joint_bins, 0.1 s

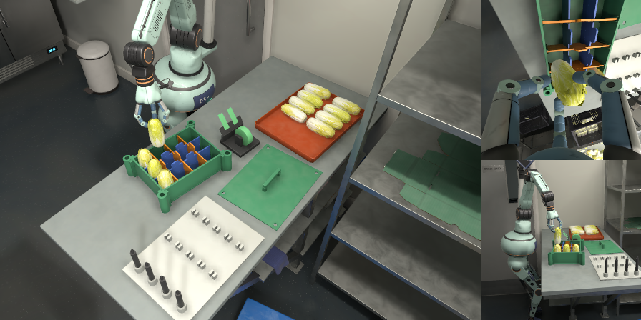R joints 65 15 103 17 50 -32, 241 -440 225, 17 -10 -98, 73 -66 19, 44, tips 0 -27 144, 29 13 146, -29 13 146. Torso joints 281. Base. Camera 1125 -1050 1152, -42 53 -74, 78 63 1

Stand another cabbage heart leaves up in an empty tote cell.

127 130 130 129 124 127 52 128 128 128 128 128 128 128 128 128 128 128 128 128
